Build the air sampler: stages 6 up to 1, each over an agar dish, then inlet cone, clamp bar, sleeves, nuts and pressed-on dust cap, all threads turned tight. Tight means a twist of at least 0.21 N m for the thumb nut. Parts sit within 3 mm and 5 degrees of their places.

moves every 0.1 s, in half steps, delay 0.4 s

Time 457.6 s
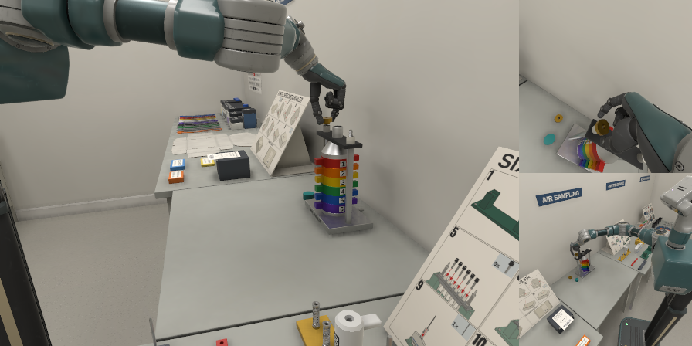C518 R540534466500600500598500521013t501527624i531565625m506545569r490542562l478541556e496488379

Rt513510498i493490496
Rt513511497i493489495
Rt513512496i492489495
Rt514514496i493489495
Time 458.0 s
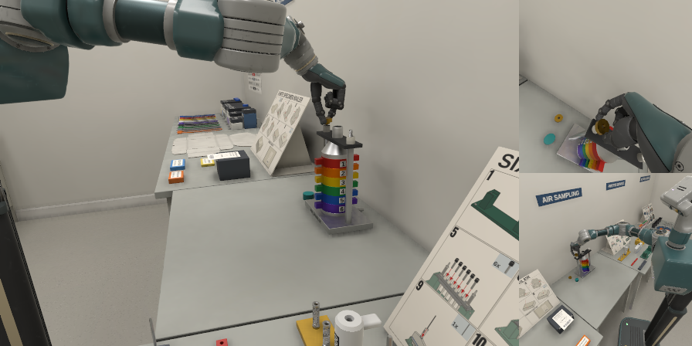C518 R540534466500600500598500521004t501533624i530559625m506545569r490542562l478541556e496488379

Rt513515495i493488495
Rt512517495i494487495
Rt510517494
Rt505501499i497501500
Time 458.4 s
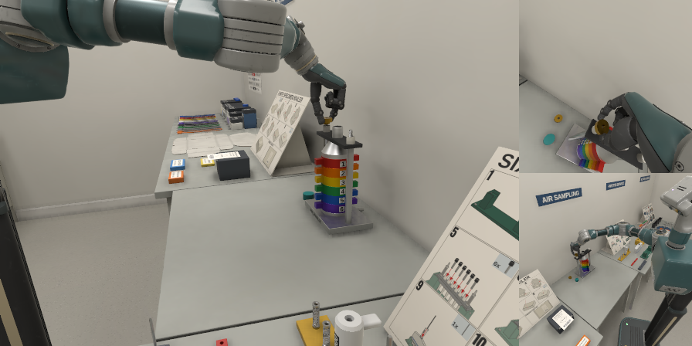C518 R540534466500600500598500521009t506529625i526561625m506545569r490542562l478541556e496488379

Rt503498499i499504500
Rt501496499i499506500
Rt497497500i502504500
Rt490500500i509501500
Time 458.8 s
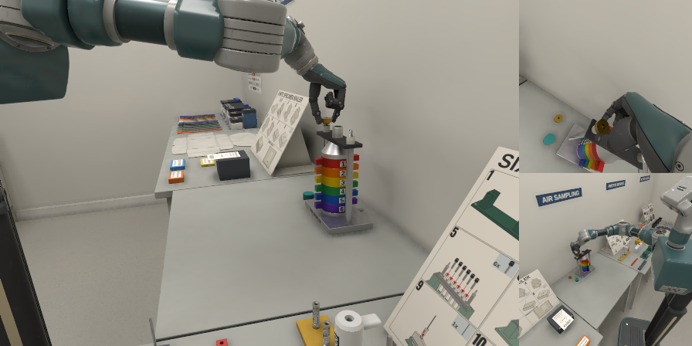C518 R540534466500600500598500521013t516526625i516564625m506545569r490542562l478541556e496488379

Rt484504500i515496500
Rt483508500i516493500
R497500500t490509500i509492500
Rt501512500i500489499
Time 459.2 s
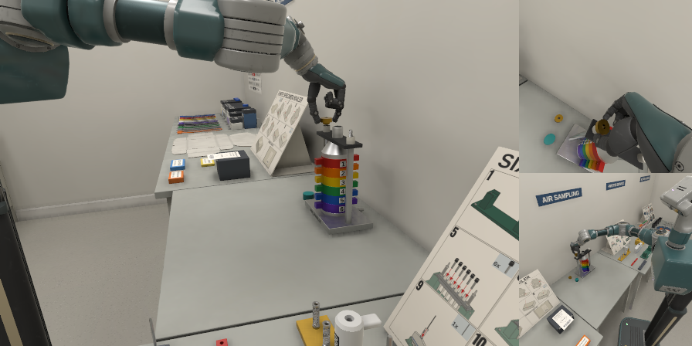C518 R540534466500600500598500521019t517523624i515570625m506545569r490542562l478541556e496488379

Rt510515499i493485497
Rt512515498i491485495
Rt513510499i493489496
Rt513510498
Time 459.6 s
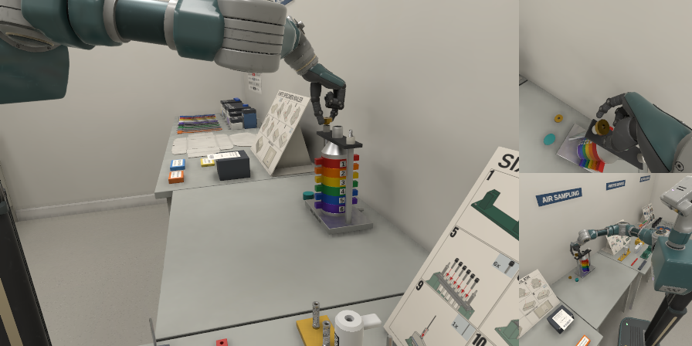C518 R540534466500600500598500521011t499529624i532564625m506545569r490542562l478541556e496488379

Rt514511497i493489495
Rt515512497
Rt515513496i492489494
Rt515515496i493488495
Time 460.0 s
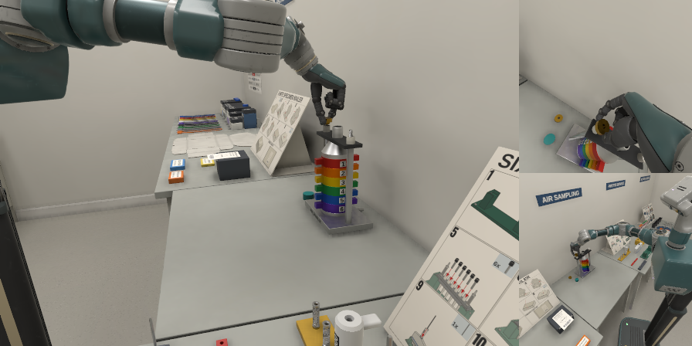C518 R540535466500600500598500520005t501532625i529559625m506545569r490542562l478541556e496488379

Rt514516495i493487495
Rt513517495i495486495
hold
Rt503499499i498503500
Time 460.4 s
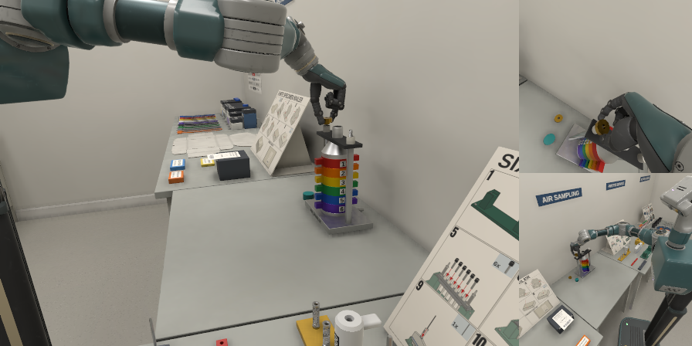C518 R540535466500600500598500521010t506528625i525562625m506545569r490542562l478541556e496488379

Rt501496499i499505500
Rt499496499i500505500
Rt493498500i506503500
Rt486503500i513498500
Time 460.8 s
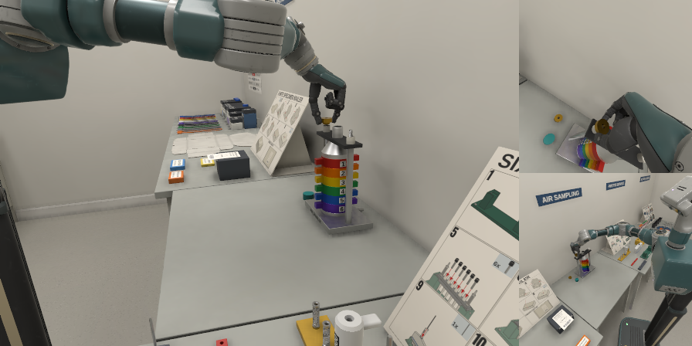C518 R540535466500600499598500521013t517526625i515565625m506545569r490542562l478541556e496488379

Rt483507500i517494500
Rt487509500i513492500
Rt497511500i504490499
Rt506514499i495487497
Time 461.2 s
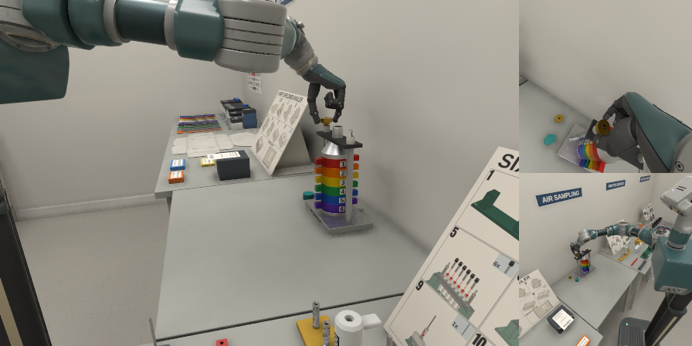C518 R540535466500600500598500521020t516523624i516570625m506545569r490542562l478541556e496488379

Rt512515498i491485495
Rt514510499i493489497
hold
Rt513510498i493490496
